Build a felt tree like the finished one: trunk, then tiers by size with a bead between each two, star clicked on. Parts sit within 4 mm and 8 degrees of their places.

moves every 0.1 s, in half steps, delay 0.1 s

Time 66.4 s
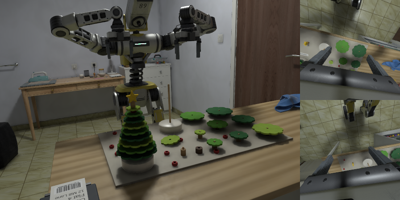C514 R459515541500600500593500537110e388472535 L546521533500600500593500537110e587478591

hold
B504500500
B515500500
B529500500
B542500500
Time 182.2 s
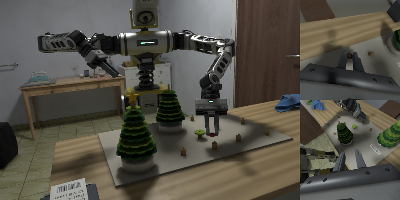C514 R462530476571571493490500401030e371492530 L547578426484570431403500523018e589512520

L465450567502536499500
L465452567501536502500
L465452565501536502500e533450527
Re500502500 L467452566500536500500e526450526
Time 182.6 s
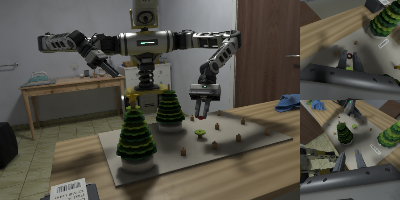C514 R462530476571571493490500401030e371492530 L539567441466571438412500547018e599502526

L467450566500536500500
L468450568500536500500
L466450569500536500500
L465450567502536499500
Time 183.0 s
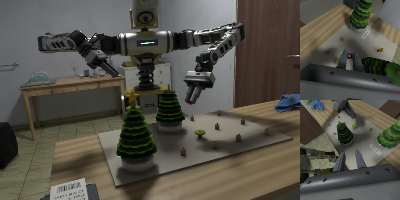C514 R462530476571571493490500401030e371492530 L532556455451571448428501569018e605493532

L467450566502538499500
L468450568501538502500
L471452569501536502500
L472454566500534500500
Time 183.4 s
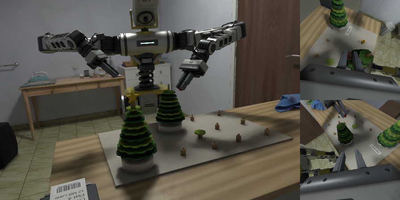C514 R462530476571571493490500401030e371492530 L525545470439571464449500586018e609491538

L475460554500528500500
L480470541500522500500
L486492523500512500500
L492510508
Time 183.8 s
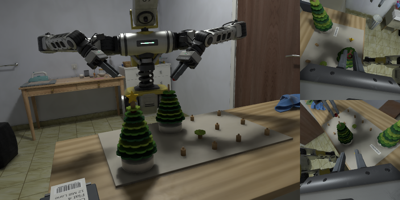C514 R462530476570571493490500401030e371492530 L520537481434571476467501594018e611490541

L496512500
hold
hold
hold
L487502495e493492490
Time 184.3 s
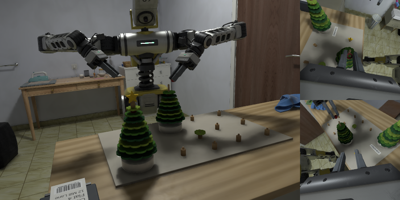C514 R462530476570571493490500401030e371492530 L520539481433571476467500594018e610491541

L475504491e484492477
L472502490e484494477
L479504492e485496480
L489510494e490502487
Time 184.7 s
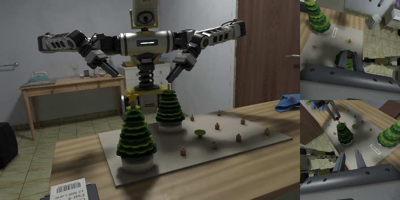C514 R462530476570571493489500401030e371492530 L515539480434571477467500594018e608490537

L497520499501500502500e498510496
L500536500e498514496
L502546499
L499532498
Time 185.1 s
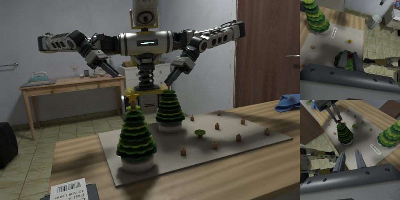C514 R462530477570571493490500401030e371492530 L514544479433571477467500594017e607491535

L499516498500500500512
hold
L500502500
hold
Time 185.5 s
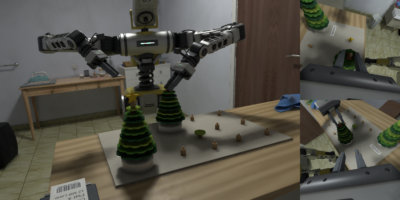C514 R462530476570571493490500401030e371492530 L514549479433570477467500594029e606493535

L500500500
hold
hold
L503488501
L508478503
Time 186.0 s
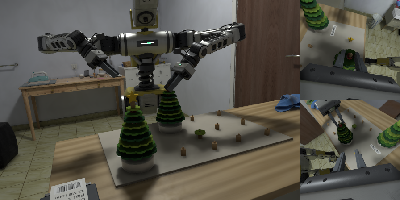C514 R462530476570571493490500401030e371492530 L514549479433571477467500594029e606493535

L534480508
L562494508500502500522
L579520497500504500500
L584542478500506500500
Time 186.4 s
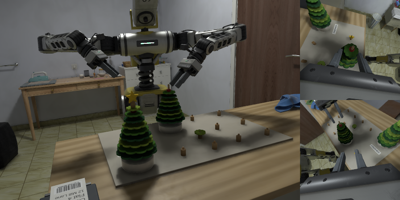C514 R462530476571571493490500401030e371492530 L523546480433570477468500595051e611494541

L578558463500508500500
L566566455500508500500
L546572446499508498500
L527574436499506498500
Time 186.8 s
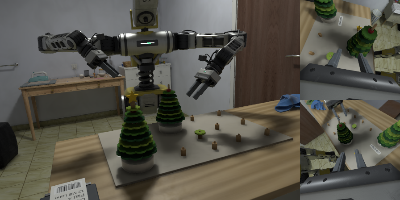C514 R462530476570571493489500401030e371492530 L539559472432570481473500596051e612502544

L512576430500506500500e454538441
L503574431500506500500e444542439
L501564441499504498500
L500550454499502498500
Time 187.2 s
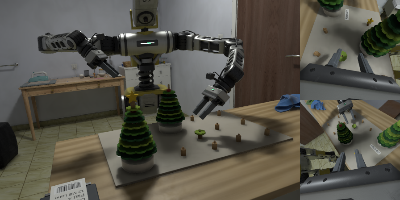C514 R462530476570571493489500401030e371492530 L542575457431570485478499598051e603512532

L500534474
L498522490
L499512498
L500504500
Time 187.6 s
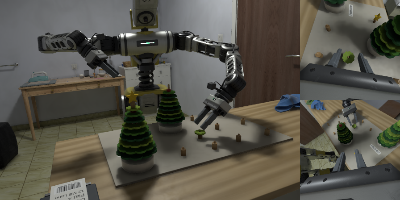C514 R462530476570571493490500401030e371492530 L541582453431571486479499598051e595517526

hold
hold
L500514500500500500497
L500528500500500500496
L500534500500502500497
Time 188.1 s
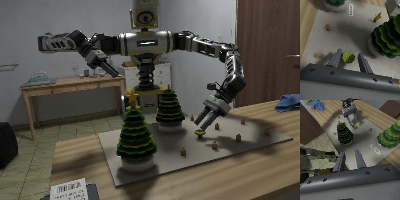C514 R462530476570571493490500401030e371492530 L541583453431571485479500598048e595518526

L500528500
L498516501500500500497
hold
L500500500500500500497
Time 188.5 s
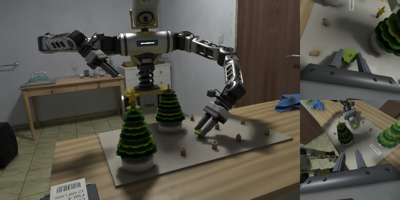C514 R462530476570571493490500401030e371492530 L541589453431571486479500598042e593522526

hold
hold
L500500500500500500497
L500498500
L500494500
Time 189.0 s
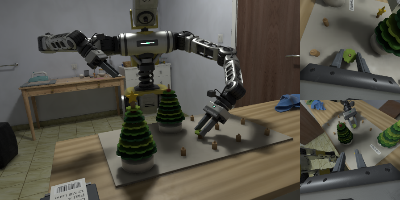C514 R462530476570571493490500401030e371492530 L541589453431571486479500598039e593522526

L500488500
R502502499500502500500 L500480500500500500497
R506514498502510504500 L498462505500500500496
R510528493504518505497 L493442514500498500508
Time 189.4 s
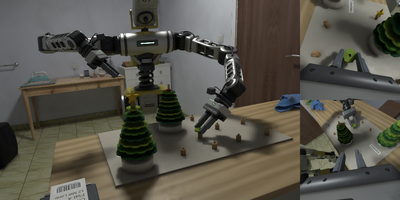C514 R463531476570571492488500401030e371492530 L541585453431571486479500598037e594520526

R516540491508526508500 L482426529500496500500
R519548490508532509500 L473416544500496500508
R519550490507536510497 L470412552500494500500e546436537
R517550489507536510500 L469412554501494502500
